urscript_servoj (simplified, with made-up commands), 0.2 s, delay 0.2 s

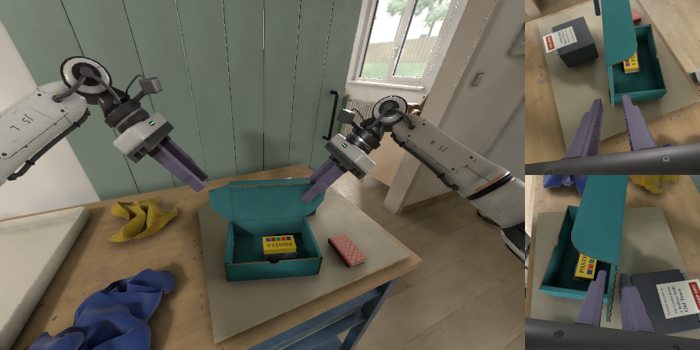R joints 79 37 -55 72 -74 93 -56, 554 -141 157, -2 63 -78, 100 3 0, 20. L joints 87 36 -58 76 -74 94 -42, 542 122 214, 4 -58 -82, -100 -6 0, 30. Torso joints 258. Base. Camera 160 -5 451, 86 -5 -51, -6 -100 0
right: servoj([1.3812, 0.6485, -0.9597, 1.2498, -1.2958, 1.6302, -0.9701])
right: rq_move(215)
left: servoj([1.5270, 0.6370, -1.0041, 1.3310, -1.2920, 1.6466, -0.7359])
left: rq_move(195)
set_torso([0.258])
set_base([0.000, 0.000, 0.0000])

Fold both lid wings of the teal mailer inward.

right: servoj([1.5023, 0.6260, -1.0668, 1.2306, -1.4340, 1.7650, -0.9497])
left: servoj([1.5373, 0.6371, -1.0320, 1.2898, -1.3211, 1.6960, -0.8033])
